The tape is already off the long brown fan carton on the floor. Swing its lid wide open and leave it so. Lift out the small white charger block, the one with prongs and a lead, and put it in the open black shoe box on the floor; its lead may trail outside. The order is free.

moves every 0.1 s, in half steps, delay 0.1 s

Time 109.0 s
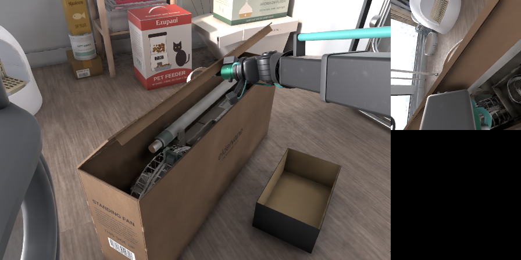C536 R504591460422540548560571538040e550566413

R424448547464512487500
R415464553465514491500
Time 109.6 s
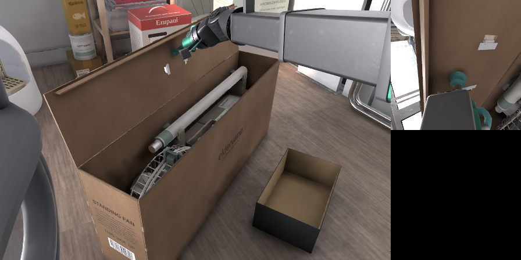C536 R476587477431559542564576497040e521553433

R427548546469524507500
R446550534469524509500
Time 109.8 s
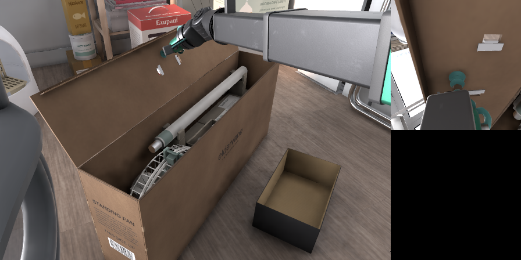C536 R469593482433562541561577483040e512556439

R466538520473522510500
R483522510482514506500
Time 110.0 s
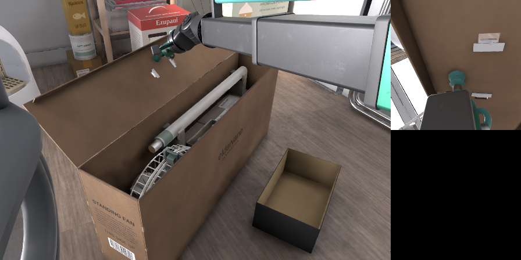C536 R466596483434564540558577473040e508559442

hold
hold
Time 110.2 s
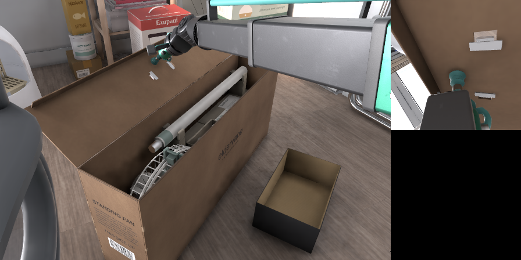C536 R465597484435564540557577470040e507560442

hold
hold
R526490486491500487500
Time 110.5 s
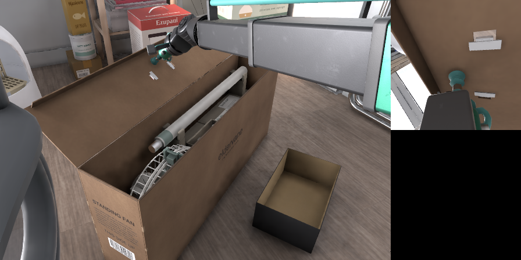C536 R466597484435564540557577470040e507560442

R555482470482502473500
R580478460479502468500
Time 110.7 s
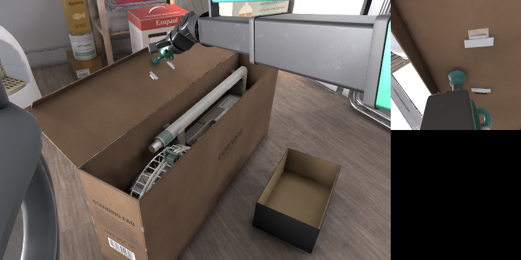C536 R471595481441573536564569465040e509554441

R593484457479502468500
R601490457480502466500
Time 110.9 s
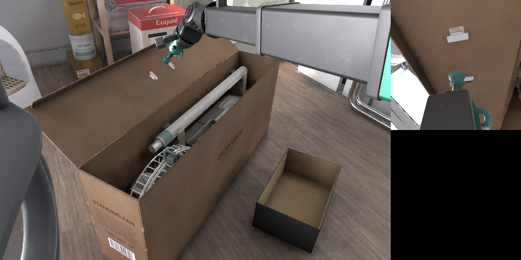C536 R481593476451581530571558460040e514549439

R605504460478502466500
R603520468477502468500
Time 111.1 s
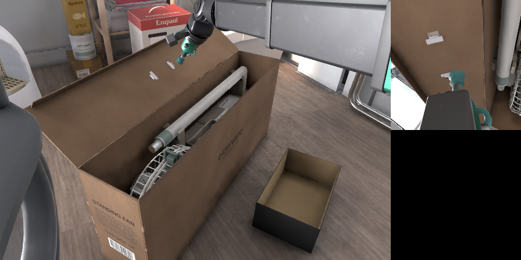C536 R492593472462589524577545455040e520546437

R599536473479500468500
R590556479480500466500
